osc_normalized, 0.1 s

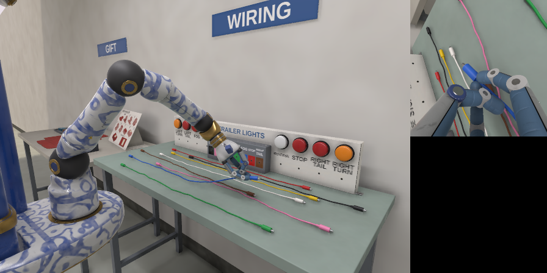R 478 -402 95, 18 -65 -74, -19 71 -68, 13, tips 0 26 110, 9 1 143, -8 1 143. Base. Camera -257 -800 426, 76 61 -22, 62 -78 -1

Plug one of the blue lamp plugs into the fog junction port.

[0.020, 0.019, 0.061, 0.003, 0.010, 0.111, 1.00, 0.000, 0.000, 0.000, 0.000, 0.000, 0.000, 0.000, 0.000, 0.000, 0.000, 0.000, 0.000]
